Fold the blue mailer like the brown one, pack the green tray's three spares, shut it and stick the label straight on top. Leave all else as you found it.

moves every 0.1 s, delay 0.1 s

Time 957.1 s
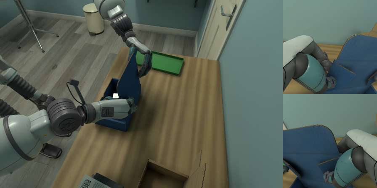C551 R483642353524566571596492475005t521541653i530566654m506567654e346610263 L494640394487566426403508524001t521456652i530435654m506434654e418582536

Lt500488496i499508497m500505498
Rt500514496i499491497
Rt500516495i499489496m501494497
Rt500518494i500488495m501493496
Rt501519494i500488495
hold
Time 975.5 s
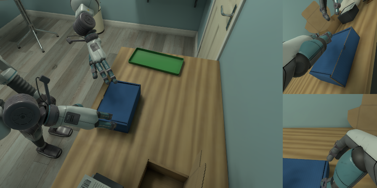C551 R456641332525585546591495460056t521525653i530590655m506613654e325593249 L457654410525596486462523590035t572372592i537323620m506310626e412569547

R476493473487507501500t500499500i500498500m500497500 L528490517506512502500e506467497
R477494474488506501500t500501500m500496500 L527491516506512502500e508466493
R478495475488506501500t500500501m500494500 L525492515506511501500e508469491
R480494476489506501500m500491500 L525492515506510501500e506477493
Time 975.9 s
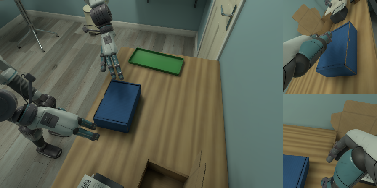C551 R446637320528592528587488452051t522526653i530588654m506607654e317587246 L468650417522597490478515596035t572372592i537323620m506310626e415555545

R480495478489506501500m500490500 L524494515506510502500e505491494
R478495476488506502500m500489500 L525493516507511502500e503506497
R474492470485508501500m500489500 L530490519508514502500e503512497
R470491466483509500500t500503499i500497500m499500500 L533490522508516502500e507509492
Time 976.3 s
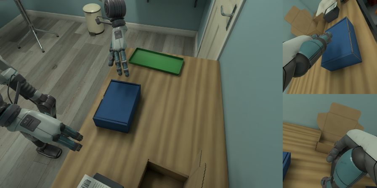C551 R437635308529595508582479447043t522527653i530588654m506593655e310581244 L479647424519598496495505600035t572372592i537323620m506310626e416556544

R471493463480509497500t500513497i500492498m500500499 L523493515505512501500
R475496462478508492500t499500500i500501500m500497500
R485502469478504486500
R496506479479500482500t500493501m500496500
